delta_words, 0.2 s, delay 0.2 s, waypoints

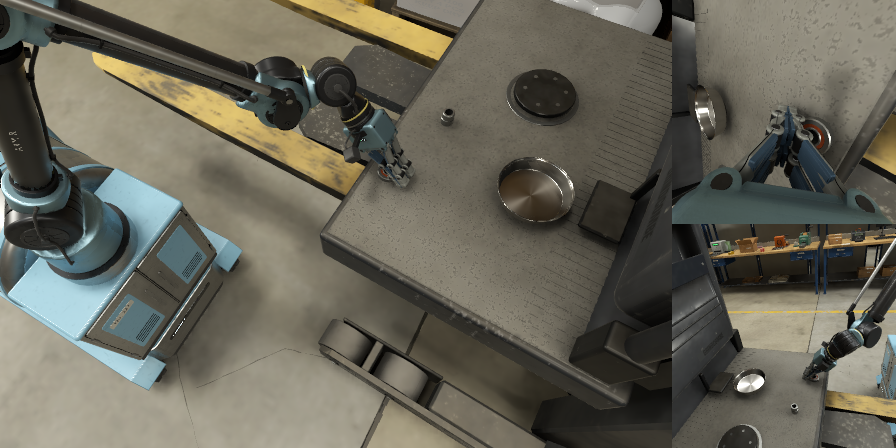R 101 835 504, 55 76 -33, -65 65 40, 0. Camera 860, -4 90 42, 100 5 0

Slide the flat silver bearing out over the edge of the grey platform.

R left 15 away 10 tipaway 0
